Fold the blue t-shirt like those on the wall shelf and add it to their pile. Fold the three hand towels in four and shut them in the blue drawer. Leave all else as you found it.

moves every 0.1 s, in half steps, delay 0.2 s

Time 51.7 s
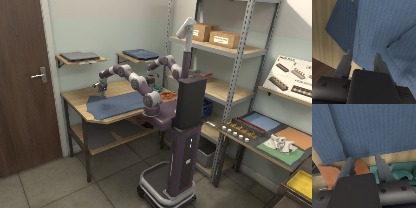C525 R499711780500600500438500579050e537620732 L386709725477593530558537428050e450629667

hold
R503498500
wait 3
R502498497 L502496497
L502496494 B501500499
R502498494500498500500 L501498491 B502500499
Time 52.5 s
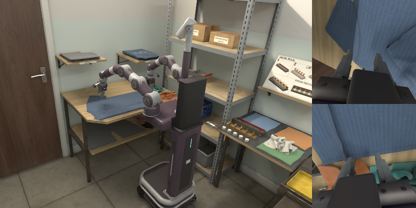C525 R499711780500600500438500579050e537620732 L386709725477593530558537428050e450629667

R500498493 L501498488 B503500498
R498500489 L502498484500498500500 B504500497
R499498487500498500500 L502498480 B505500495
R499498484 L505498476500498500500 B506499495
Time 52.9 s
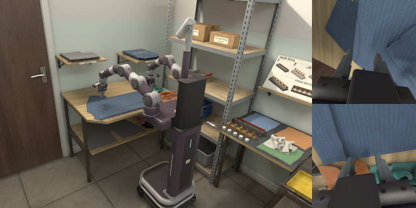C525 R499711779500600500438500578050e537620732 L386708725477593530558538428050e449627667

R497498483499498502500 L503498475 B507499494
R498498482499498502500 L504498471499498502500 B509500494
R500498480500496500500 L503498468499496502500 B509500493
R496498478 L502498462500496500500 B510499492
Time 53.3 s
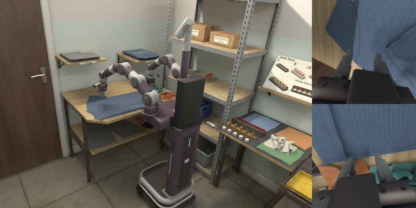C525 R499711780500600500438500578050e537618733 L386708725476593530558538428050e449624669

R497498473500496500500 L504498461500496500500 B511499491
R498498472500496500500 L505496459500496500500 B512500490
R497498473500496500500 L504500456500496500500 B512500490
R495498472500496500500 L504498454500496500500 B513499490
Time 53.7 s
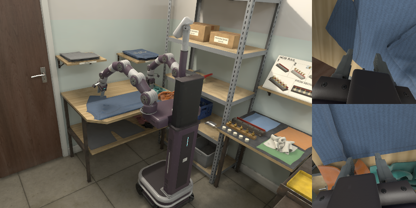C525 R499711779500600500438500578050e536616734 L386709725476592530558538428050e448619671

R496498468500496500500 L505498452498496499500 B514499489
R496498468499496502500 L504498449498496499500 B515499488
R496500465499494502500 L504498446500494500500 B516499488
R496498465500494500500 L505498445500494500500 B516499488
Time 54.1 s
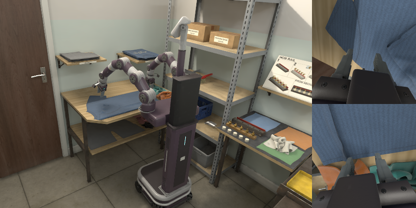C525 R499711780500600500438500578050e535613736 L386709725477593530558538428050e446615674

R496498465500494500500 L505498445500494500500 B516499487
R497498463500496500500 L505498442498496499500 B516499486
R495498462500496500500 L504496439498494499500 B517499486
R494498461500494500500 L506498440500494500500 B518499486
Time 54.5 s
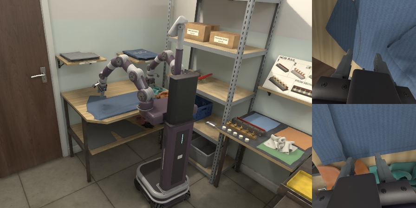C525 R499711780500600501438499578050e534610738 L386709725477592530558538428050e445611677

R494498464500494500500 L506500440500494500500 B518499486
R495498462498494499500 L504500439497494500500 B517499486
R496498460497494500500 L505498437497494500500 B517499486
R496498458499494502500 L505498437500494500500 B518499486
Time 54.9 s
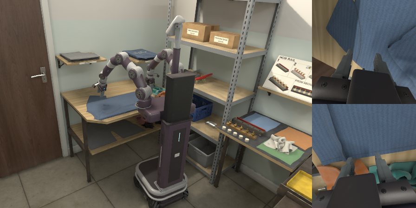C525 R499711780500600501438500578050e533608740 L386709725477593530558538428050e443607681

R496498460500494500500 L505498437500494500500 B518499486
R494500464500494500500 L504500439 B517499486
R495500462500494500500 L505498437498496499500 B518499486
R496498460499494502500 L507498439498494499500 B518499486
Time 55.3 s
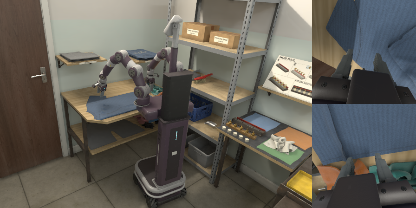C525 R499711780500600501437500578050e533606743 L385709725476592530558538428050e442604685

R495498462 L506498443500494500500 B517499486
R494498464498496499500 L506500443500494500500 B516499487
R496498465500494500500 L505498442499494502500 B516499487
R496498465500494500500 L505498445497494500500 B516499487
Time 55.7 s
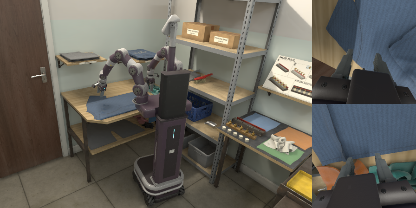C525 R498711780500600500438500578050e532604745 L385708725477592530558538428050e441602689

R497498466500496500500 L506498447 B516499488
R496500468498496499500 L504500449500496500500 B515499489
R497498470499494502500 L503500451500494500500 B514499489
R498498469 L507498453 B513500489
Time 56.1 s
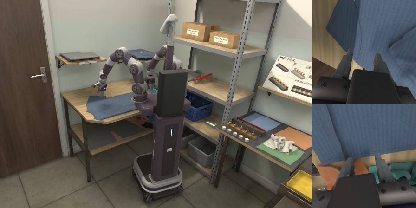C525 R498711781500600500438500578050e532602748 L385708726477592530558538428050e441601693

R498498472500496500500 L505498455500496500500 B512500490
R497498473500496500500 L503498458500496500500 B512499491
R497498476500496500500 L504500461500496500500 B511499491
R498500479 L504498466497496500500 B510500492
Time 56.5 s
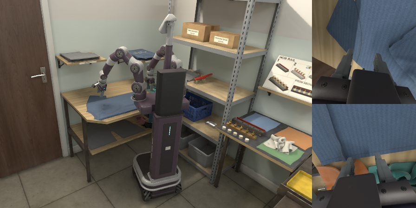C525 R498711780500600501437500578050e532601749 L385709725477592530558538428050e441601696

R500500480500498500500 L503498468 B509500492
R500498480500496500500 L502498470500498500500 B509499493
R500498483 L504498473 B507499494
R500498486499498502500 L506498477500498500500 B506500495
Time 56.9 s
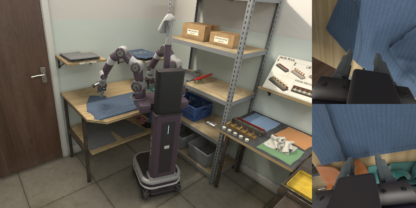C525 R498711781500600501438500578050e531600751 L385709726477593530558538428050e441600699

R499498487 L504498481 B505500496
R500498490 L502498484500498500500 B505500497
R500500493 L503498490 B503500498
R502498494500498500500 L505498493 B502500498
